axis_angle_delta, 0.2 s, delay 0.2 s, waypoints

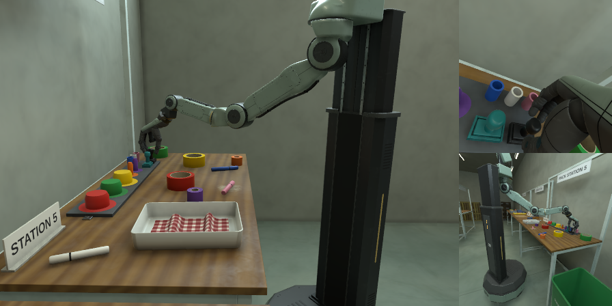R 491 -687 913, 2 -1 -100, 58 -81 1, 37, tips 19 28 148, 31 85 150, 8 84 150, -14 50 72. Base. Camera 962 826 1246, -50 -84 -22, -86 51 1

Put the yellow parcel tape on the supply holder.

position: -0.9 0.5 2.0; rotation: -0.12 0.14 0.98 0.7; gripper: 4.8; thumb: 0.0 -0.7 0.0; index: 0.0 0.6 0.1; middle: 0.0 0.7 0.0; ring: 0.0 -0.1 0.8
base: 0.0 0.0 0.0
